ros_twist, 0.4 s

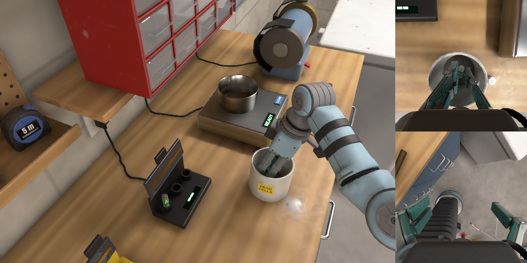R 553 -212 246, 0 0 -100, 0 -100 0, 120. L 403 425 66, 18 18 -97, 70 -71 0, 12. Camera -6 710 653, 69 -19 -70, -31 -95 -5

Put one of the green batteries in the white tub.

right_twist: {linear: {x: 0.000, y: 0.000, z: 0.000}, angular: {x: 0.00, y: 0.00, z: 0.00}}
right_gripper: {position: 0.120}
left_twist: {linear: {x: 0.000, y: 0.000, z: -0.027}, angular: {x: -0.01, y: 0.01, z: 0.00}}
left_gripper: {position: 0.023}
